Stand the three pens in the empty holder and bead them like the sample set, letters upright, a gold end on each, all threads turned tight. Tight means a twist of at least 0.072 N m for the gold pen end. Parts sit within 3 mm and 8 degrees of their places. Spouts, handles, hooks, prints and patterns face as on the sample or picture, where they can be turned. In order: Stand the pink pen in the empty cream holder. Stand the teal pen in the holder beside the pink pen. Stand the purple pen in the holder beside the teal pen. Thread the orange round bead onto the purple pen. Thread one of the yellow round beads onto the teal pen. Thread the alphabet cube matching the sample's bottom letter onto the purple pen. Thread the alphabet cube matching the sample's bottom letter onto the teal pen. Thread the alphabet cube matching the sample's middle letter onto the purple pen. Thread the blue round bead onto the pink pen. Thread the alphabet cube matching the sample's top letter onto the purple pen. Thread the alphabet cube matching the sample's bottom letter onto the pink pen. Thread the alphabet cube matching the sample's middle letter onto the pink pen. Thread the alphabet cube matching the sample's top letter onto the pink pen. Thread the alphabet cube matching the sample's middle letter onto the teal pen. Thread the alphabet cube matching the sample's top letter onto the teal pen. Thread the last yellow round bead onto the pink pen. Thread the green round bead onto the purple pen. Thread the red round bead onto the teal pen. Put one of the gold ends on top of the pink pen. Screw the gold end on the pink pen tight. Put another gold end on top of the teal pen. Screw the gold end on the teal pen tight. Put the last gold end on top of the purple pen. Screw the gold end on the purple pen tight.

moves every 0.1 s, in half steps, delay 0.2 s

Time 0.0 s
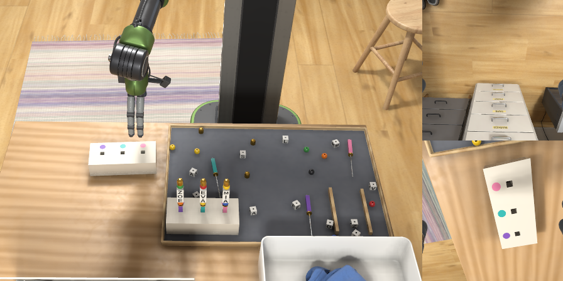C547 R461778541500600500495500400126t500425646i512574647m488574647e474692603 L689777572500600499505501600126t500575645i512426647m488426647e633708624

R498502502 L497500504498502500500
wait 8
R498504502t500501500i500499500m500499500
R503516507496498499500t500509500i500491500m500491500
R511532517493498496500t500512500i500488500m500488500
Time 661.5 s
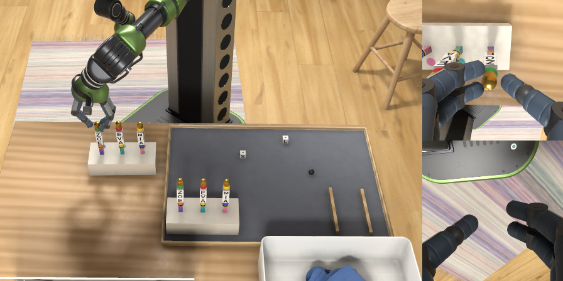C547 R428865716499600500438500421027t500477645i512522647m488522647e426729728 L433779532500600500400500505017t500517645i512483647m488484646e489717608

L502488502
L502480502
L502476502
L502482502
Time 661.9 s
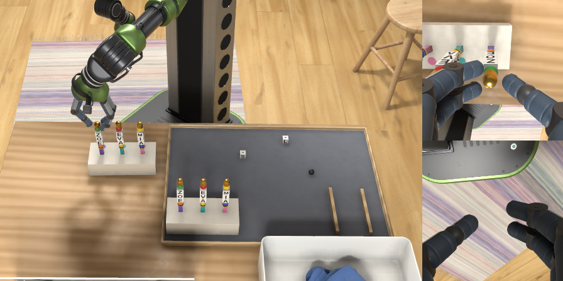C547 R428865716499600500438500421027t500477645i512522647m488522647e426729728 L433778532500600500400500505018t500518645i512483647m488483646e489717608

hold
L500498502
hold
hold
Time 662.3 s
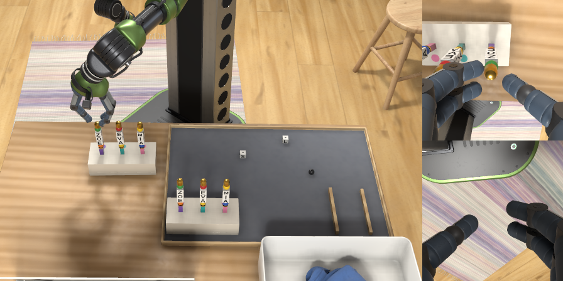C547 R428865716499600500438500421027t500477645i512522647m488522647e426729728 L434775532500600500400500505018t500518645i512483647m488483646e489717609

hold
L512494502500504500500t500501500i500499499m500499500
L524490503500506500500
L546488504500510500500t500501500i500499500
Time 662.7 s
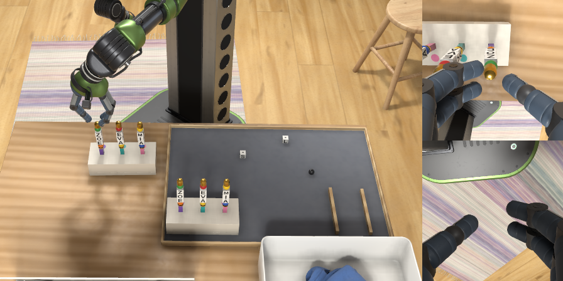C547 R428865716499600500438500421027t500477645i512522647m488522647e426729728 L433775532500600500400500505019t500518645i512483647m488483646e489717609

L564490505500514500500
L581494505500516500500
L585498505500518500500
L585504505502518500500
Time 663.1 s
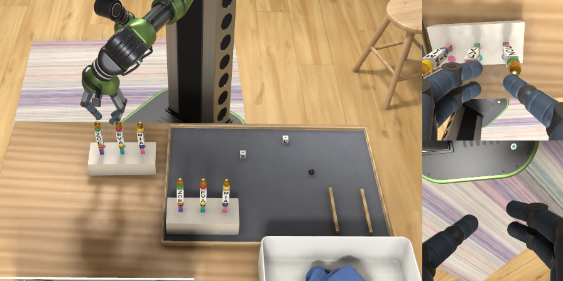C547 R428865716499600500438500421027t500477645i512522647m488522647e426729728 L442772532500600500401500512021t500519645i512482647m488482646e492718610

L579508504502518500500
L562512505500514500500
L542514505500510500500
L522510505
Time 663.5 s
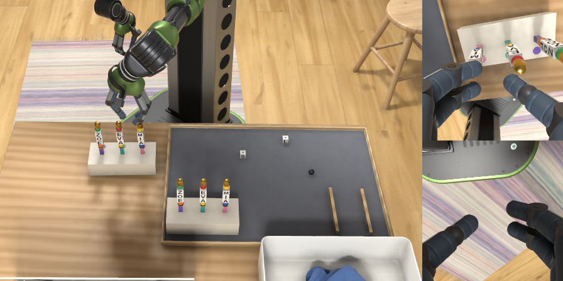C547 R428865716499600500438500421027t500477645i512522647m488522647e426729728 L457773532500600500403499523021t500519645i512482647m488482646e498720611

hold
hold
hold
L500510498
L501518496498500498500t500497500i500503500m500503500
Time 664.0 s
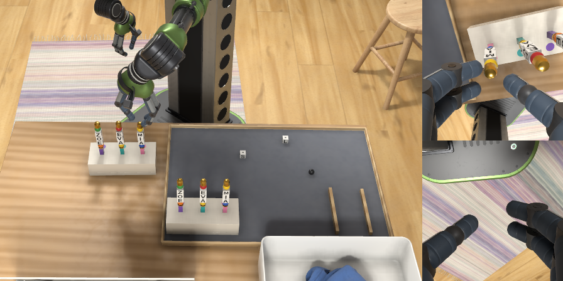C547 R428865716499600500438500421027t500477645i512522647m488522647e426729728 L461775533500600501403499526021t500519645i512482647m488482646e500721612

L500524498t500497499i500503499m500502499
L500524500t500498500i500502500m500502500
L500516502t500498499i500502499
Lt500500501i500501501m500501501
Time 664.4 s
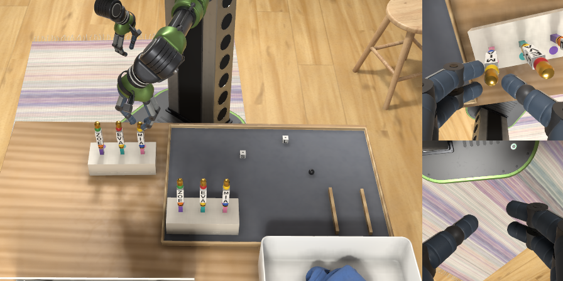C547 R428865716499600500438500421027t500477645i512522647m488522647e426729728 L461778532501600500403501526016t500517645i512484646m488484646e499720611

Lt500498500i500502500m500501500
Li500502500m500503500
Lt500495500i500505500m500505500
L502502502i500505500
Lt500496500i500505500m500505500
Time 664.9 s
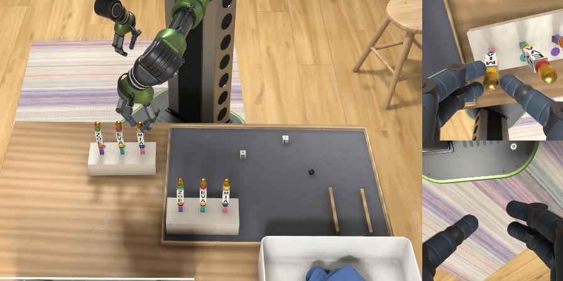C547 R428865716499600500438500421027t500477645i512522647m488522647e426729728 L461779532501600500403501526013t500516645i512485647m488485646e499720611

Lt500501500i500505500m500501500
Li500505500
Li500506500
Lt500495499i500501499m500503499
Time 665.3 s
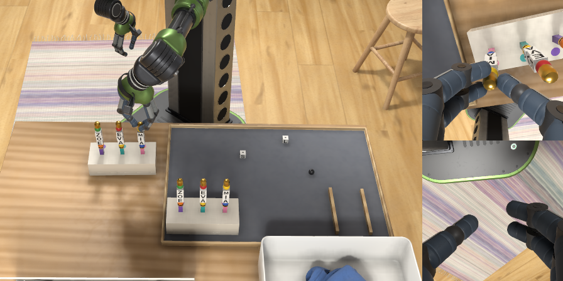C547 R428865716499600500438500421027t500477645i512522647m488522647e426729728 L461779532501600500403501526007t500513646i512490647m488488647e499720611

Lt500493498i500502498m500505498
Lt500494498
L500500502500498500500i500504498
L500500502500490500500m500505498
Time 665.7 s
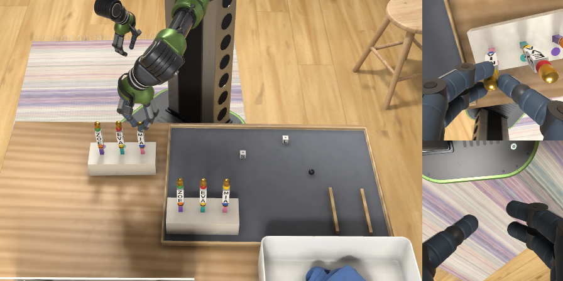C547 R428865716499600500438500421027t500477645i512522647m488522647e426729728 L461779532501600500403501526005t500512645i512492647m488488647e499720611

L501500504500482500500
L501500506500476500500
L501500504500472500500i500503499
L501500504498472500500t500495498m500506498
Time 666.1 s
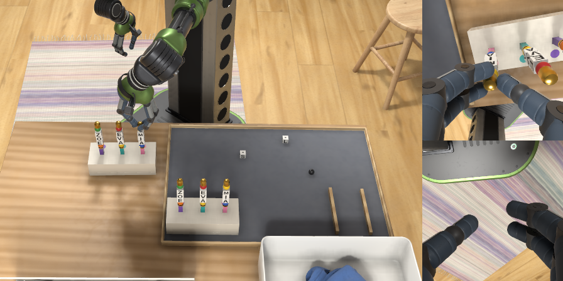C547 R428865716499600500438500421027t500477645i512522647m488522647e426729728 L461779532501600500402501520004t500512645i512493646m488489647e499721612

L502500502498472500500
L500500502498472500500
L500502502500472500500t500496498i500502499m500505498
L500500502500476500500t500499500i500501500m500502500
